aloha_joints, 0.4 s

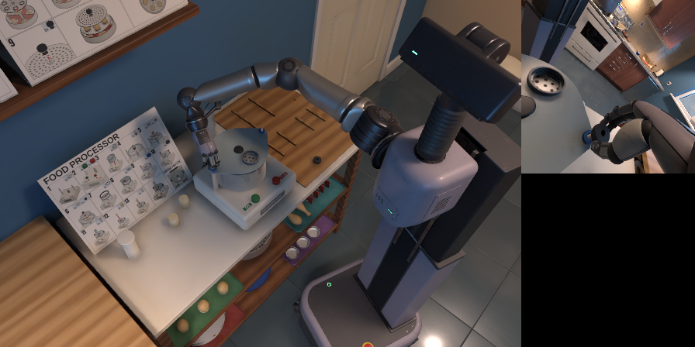R joints 113 72 48 63 -38 -87 -109, 435 -416 237, 0 1 -100, 0 100 1, 22, tips 12 21 104, 19 56 105, 5 55 105, -9 36 47. Torso joints 840. Base. Camera 663 388 1257, -27 -54 -80, -90 44 0
[1.977, 1.258, 0.839, 1.100, -0.669, -1.514, -1.905, 0.28, 0.012, 0.021, 0.104, 0.019, 0.056, 0.105, 0.005, 0.055, 0.105, -0.009, 0.036, 0.047, 0.840, 0.000, 0.000, 0.000]

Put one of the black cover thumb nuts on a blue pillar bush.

[1.969, 1.251, 0.839, 1.093, -0.665, -1.512, -1.916, 0.10, 0.012, 0.039, 0.098, 0.018, 0.046, 0.102, 0.005, 0.047, 0.102, -0.009, 0.036, 0.047, 0.840, 0.000, 0.000, 0.000]
